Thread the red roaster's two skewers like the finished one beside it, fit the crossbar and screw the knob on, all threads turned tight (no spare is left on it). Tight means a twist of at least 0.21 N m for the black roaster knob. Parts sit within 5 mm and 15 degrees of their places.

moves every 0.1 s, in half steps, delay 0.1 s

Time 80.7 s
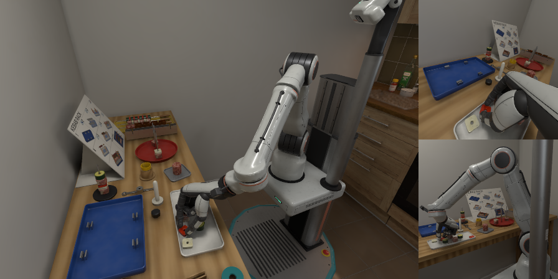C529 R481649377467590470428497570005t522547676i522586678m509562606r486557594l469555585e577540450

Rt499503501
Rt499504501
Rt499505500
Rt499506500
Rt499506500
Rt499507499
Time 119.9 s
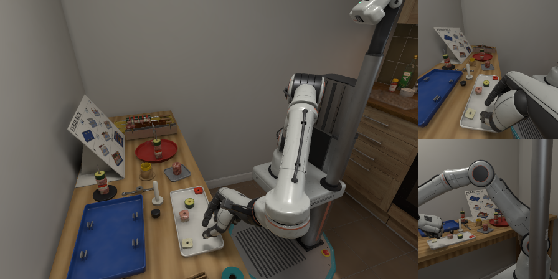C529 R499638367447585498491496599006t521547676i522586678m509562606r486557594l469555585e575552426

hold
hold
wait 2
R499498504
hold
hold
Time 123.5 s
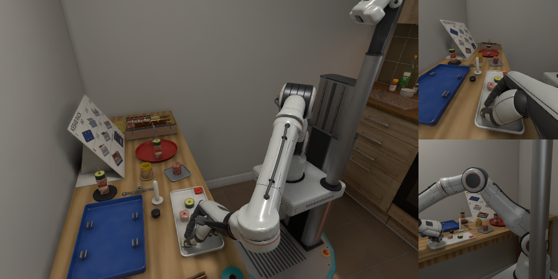C529 R485649366447585497490497599000t523555677i522584678m509562602r486557591l470556582e568558421

Rm500500495r500500496l501501496
Rm500500496r500500496
Rm500500496r500501496l500501497
Rm500500496r500501496l500501497
R501496501
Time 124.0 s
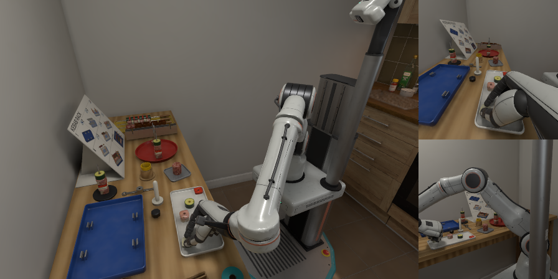C529 R485649366447585497490497599000t524555677i523584678m509562596r486558584l470558576e568558421

R501488501m500500496r500501496l500501497
R500466503t499509497i501491497m500500496l500501497
R499448510t500506498i501494498m500501496r499502498
R490444537t500505499m500501499r499502500l501500500
R478454567500498500500m500500502r499501502l501499502
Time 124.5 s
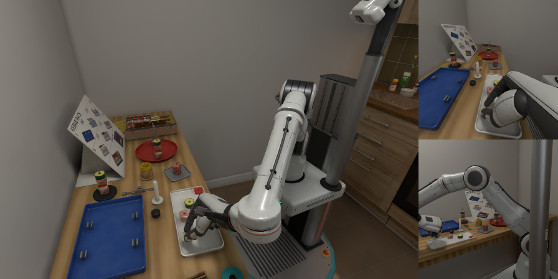C529 R485641367447585497490497599000t522555677i523583678m509563590r486559580l469559573e569556423

R472462589500496500500i500495499
R471466599500496500500t500507498i500494499
R469468600500496500500t501508497i501493498r500500499
R469468603500496500500t501508497i501492497m500501498r500501498l500500499
R469468603500496500500t501509497i501491497l500501498
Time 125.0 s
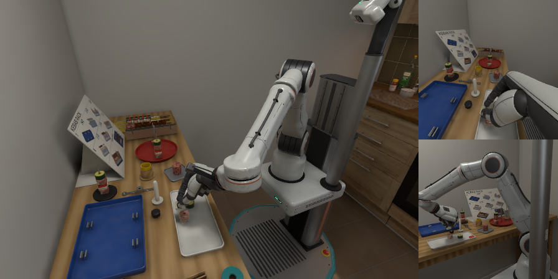C529 R477632392447585494485498599000t521555677i523583678m509563593r486560582l469558575e573545441

R468468602t501511497i501490497m500501497r500501498
R468468602500498500500r500501498
R468468602501496501500
R468468602501496501500
R468468602501498501500
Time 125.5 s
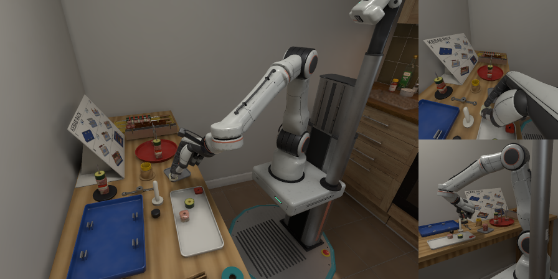C529 R468623419448585491480499598000t521555677i522583678m509564589r486561580l469559573e580537460

R468468602500498500500
R468468602500498500500
R468468602501498501500
R467470600501496501500
R467468600501496501500
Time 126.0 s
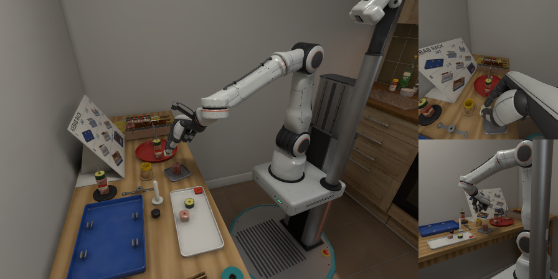C529 R459615447449585488476499597000t521555677i522583678m509564589r486561580l469559573e589535472

R468468602500498503500
R468470602500498503500
R467472600501496501500
R465478602
R467482603501498501500
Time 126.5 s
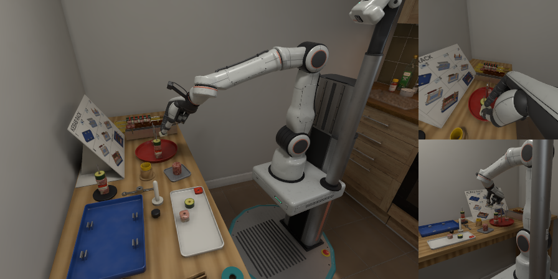C529 R450607474449585485472500596000t521555677i522583678m509564589r486561580l469559573e595535475

R468490602501496501500
R467494603501496501500
R464500606500498503500
R465506604500498503500
R467508600501498501500
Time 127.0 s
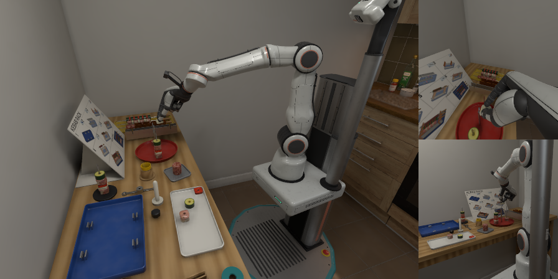C529 R441606502450585482468501595000t521555677i522583678m509564589r486561580l469559573e590535475

R469506594501498501500
R477506572
R485504546501500501500
R494500519
Rt501509497i501491497
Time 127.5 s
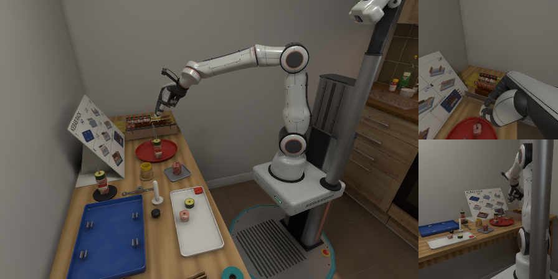C529 R435608521451585481465501594000t521555677i522583678m509564589r486561580l469559573e580536479

R500498500t501508498i501492498l500500499
Rt501505499i501495499m500499501r500500501l501500500
Rm500499503r500499502l501499502
Rm500499504r500499503l501499503
R503498497r500499503l501499503
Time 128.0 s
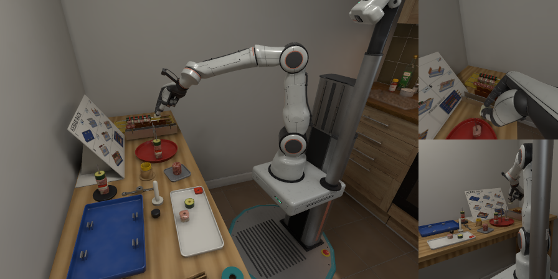C529 R435608521450585482466500594000t521555677i523583679m510563592r486560582l469559574e580536479

hold
R503498497
Rm500500502
R501500499
hold
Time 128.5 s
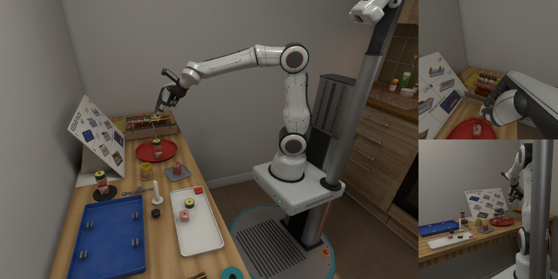C529 R435608521450585482466500594000t521555677i523583679m510563595r486560584l469558576e580536478

hold
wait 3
R497500494
R491502486
R482504475
R478506471
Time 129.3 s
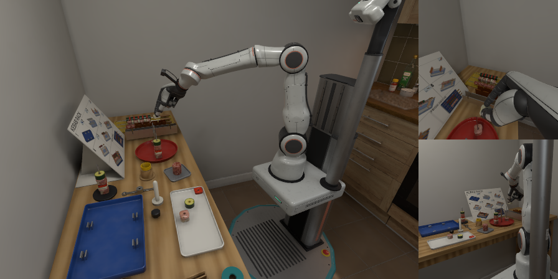C529 R434609519450585482466500594000t521555677i523583679m510563595r486560584l469558576e580536478

R482512475
R490518485
R496520493r500500501
R500524497
R503540500
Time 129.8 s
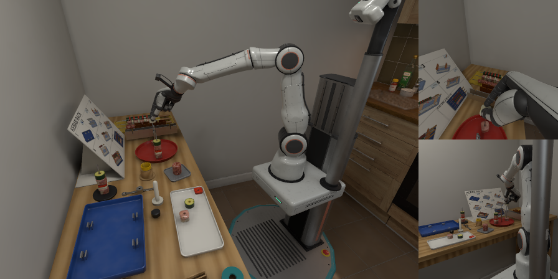C529 R429613514450585482466500594000t521555677i523583679m510563595r486560584l469558576e575537478

R503558500
R501572501
R501574501t501506498i501494498m500500499r500500499
R503572500t501507497i501493497m500500497r499500498l500500499
R501564499t501508497i501492497m500501496r499501497l500501498
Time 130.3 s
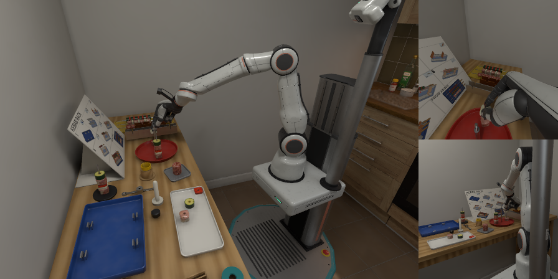C529 R429631514450585482465500594000t521555677i523583679m510563595r486560584l469558576e569539480

R501544499t501509497i501491497m500501496r500501497l500501497
R503524500t501509498i501492498r500501497
R503508500500500500500t501508498i501493498
Rt500505499i500495499m499499501r499500500l501500501
Rm499499502r500499502l501499502
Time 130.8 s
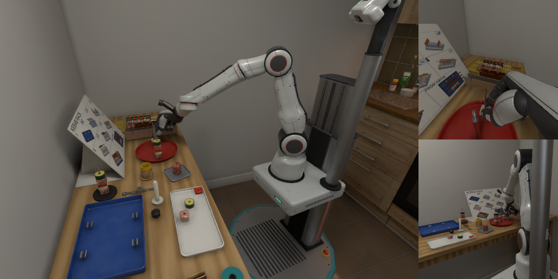C529 R429640514450585481465500594000t521555677i523583678m510564590r486561580l469559573e566540480

Rm500499503r500499503l501499503
Rm500500503
hold
hold
R501498501
hold
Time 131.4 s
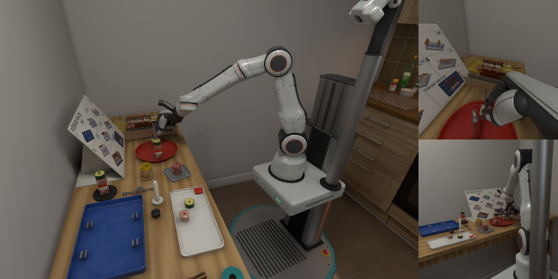C529 R429640514450585482465500594000t521555677i522583679m509563594r486560583l469558576e566540480

R503498500
hold
R503498500
Rt501503498i501496498m500499502r500499502l501499502
Rt501499499i501498499m500498505r500498504
Rt501495500i500500499m500498506r500498507l501498507
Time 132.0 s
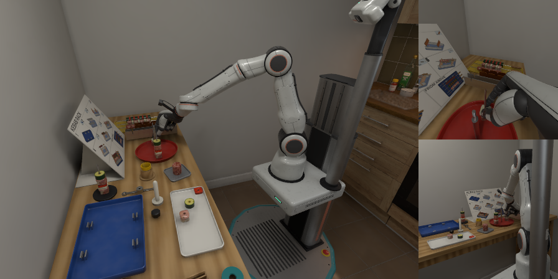C529 R429640514450585482465500594000t521554677i523583678m509562595r486559585l469557577e566540480

Rt500494500i499501500m500500503r500499507
Ri499502500m500500503r500499506l500499506
Rm500500503r500500503
R501498501
Rm500500503l501500500
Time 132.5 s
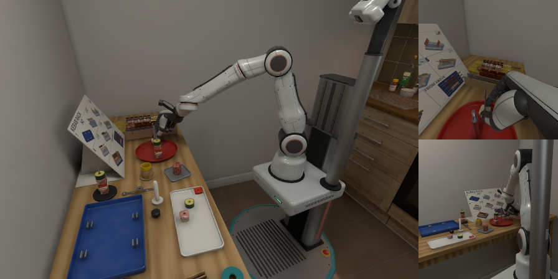C529 R429640514450585482465500594003t521548676i522585678m509561602r486557594l469555585e566540480

R501496501m499501503
R501496501
R507488504
R516474507
R534458507t500499500i500501500
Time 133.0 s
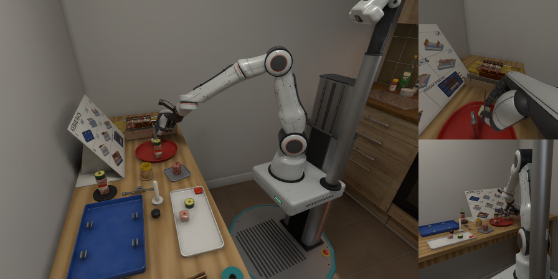C529 R430638515450585482465500594004t521548676i522585678m508562605r486557594l470555585e569539480

R553450505
R563456488t500499500
R565480454501500499500
R564498426501500496500
R564506414501502496500
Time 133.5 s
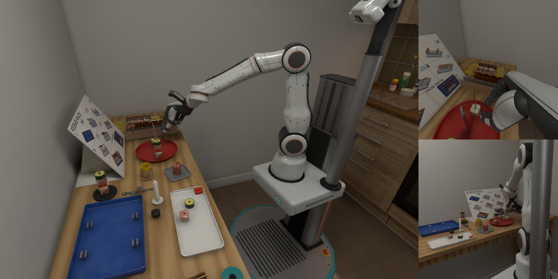C529 R445629510450585482466499594005t521547676i522585678m508562605r486557594l470555585e587535476

R564508412501502496500
R564510412501500496500
R562510410501500496500
R562510410
R564510412500498494500
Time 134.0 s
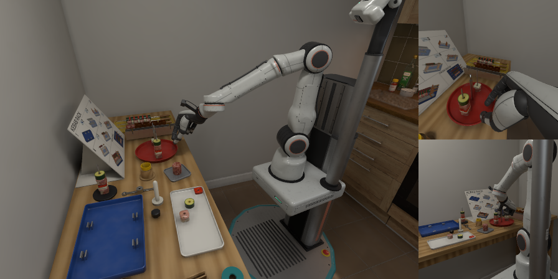C529 R460631488451586486468498595005t521547676i522585678m508562605r486557594l470555585e599535476

R562510413500498494500
R564510412500500494500
R564508412500500494500
R562508410500498494500
R561510412500498494500
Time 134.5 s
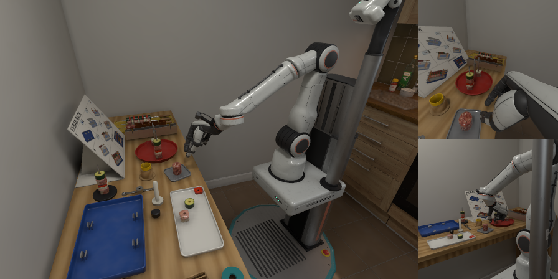C529 R479633462453587488469497595005t521547676i522585678m508562605r486557594l470555585e607536482

R564510412500500494500
R562510413500500494500i500501500
R559510413
R558508417500498494500
R549506430
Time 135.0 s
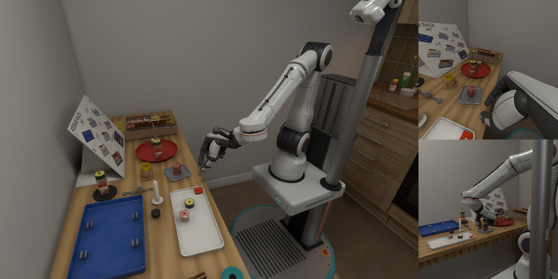C529 R495635441455589490470496595005t521547676i523586678m508562605r486557594l470555585e602536483

R534506452498500496500
R516504474
R507500490
hold
hold
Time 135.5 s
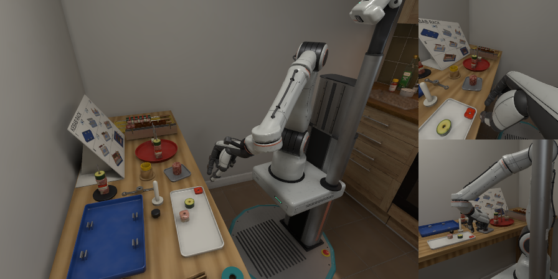C529 R503637429457590490471496596005t521547676i523586678m508562605r486557594l470555585e598535480

hold
hold
hold
R499502501
hold
R499500501
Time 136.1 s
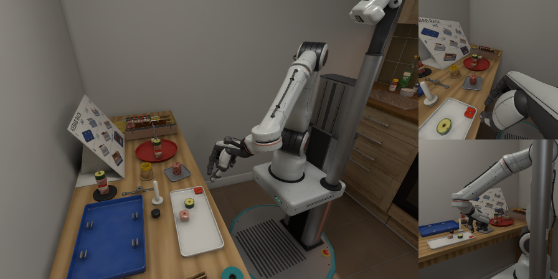C529 R503637429457590489470497595005t521547676i523586678m508562605r486557594l470555585e598535480

Rm499500500
hold
hold
Ri500501500
Ri501501500
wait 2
R493506499m499500500
R481514496
R467524491
R457534487500498500500
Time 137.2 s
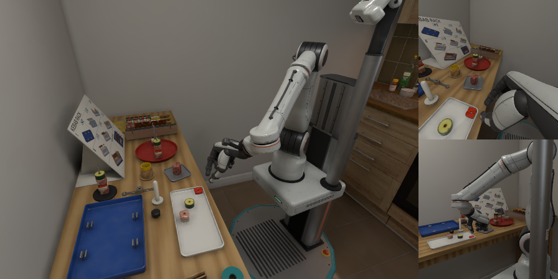C529 R500639428457590490470497595006t521547676i524586678m507562606r486557594l470555585e595535476

R454540487i500500501m499499500
R460542490
R479530494i501500500
R494518500
Ri501501500m499500500
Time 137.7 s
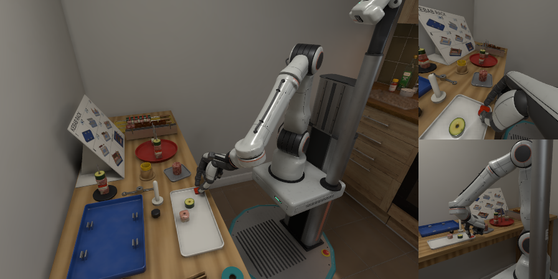C529 R491649426457590490470497595005t521547676i525585678m506562606r486557594l470555585e587536467

R501506501
Rt500504500i500498500
hold
Rt500504500
Rt500504500i500497500
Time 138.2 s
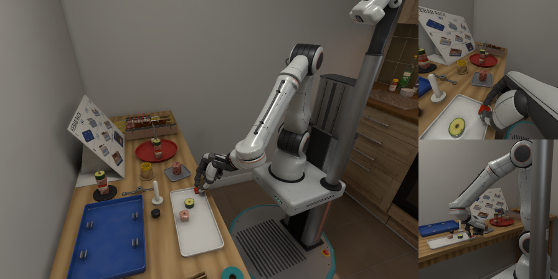C529 R491649426457590490470496595002t521550676i526584678m505562606r486557594l470555585e587536467

Rt500504500
Rt500504500
Rt500499500i501496500
hold
Ri500496500
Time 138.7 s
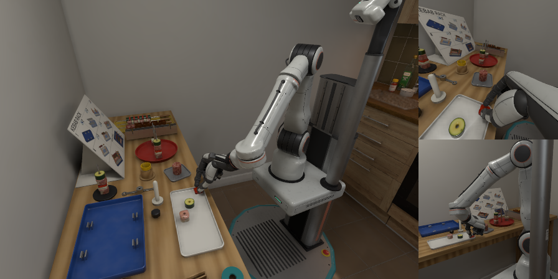C529 R491649426457590490470496595000t522554677i526582678m505562606r486557594l470555585e587536467

Rt499504499i499498498m500500499
Rt499508498i499494497m501500496r500500497l500501497
Rt500509498i499493497m502499495r500500496l501500496
Rt500509497i499491497m502500495r500500496l501501496
Rt500510497i499490497m501500495r500500496l501501496
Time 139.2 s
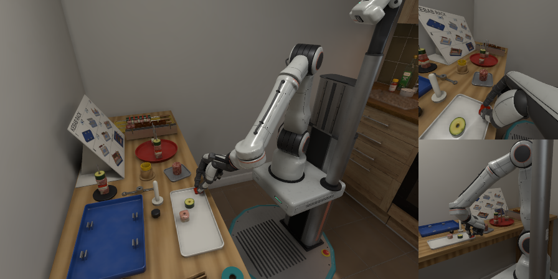C529 R491649425457590489469497595000t522554676i525582678m507561602r486557590l470556582e587536467

Rm501500496r500500496
Rm501500496r500501496l500501497
Rm501500496r500501496l500501497
R500502503m500500496r500501496l500501497
R500496503m501500496r500501496l500501497
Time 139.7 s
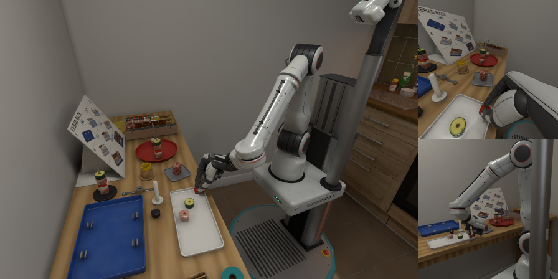C529 R491649425457590489469497595000t522554676i524582678m509562595r486558584l470558576e587536467

R501482501m501500496l500501497
R501462501t501508497i500492497m500501497r499501497
R492450517t501505498i500495498m500502498r499502498
R476450540t501504499i500496499m500501501r499502501l501500501
R462456564499500499500m500500503r500501502l501499502
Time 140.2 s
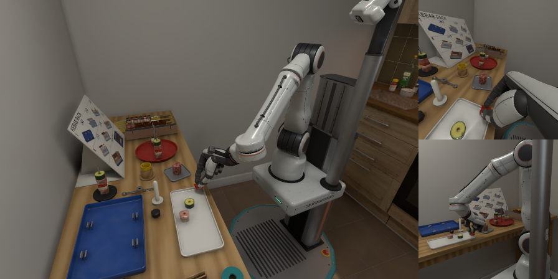C529 R489641428457590489469497595000t521553676i523581678m509564590r486560580l469559573e592535472

R453464579t501505499r500500503l501499502
R451468588499498501500t501506498i500494498r500500501
R449470589t501507498i501493498m500500499r500500499
R451470588t501508498i501492497m500500498r500501498l500501499
R448470588t501509497i501491497m500501497r500501497l500501498
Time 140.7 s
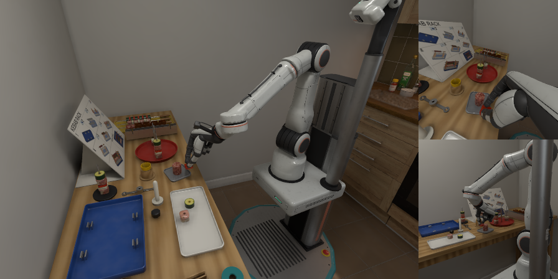C529 R478632448459590487468499595000t521554676i523582678m509563593r486560583l470558575e598535478

R449470587501500501500t501510497i501490497
R449470587
R449470587m500500499l500500499
R449472587501502501500
R448472588
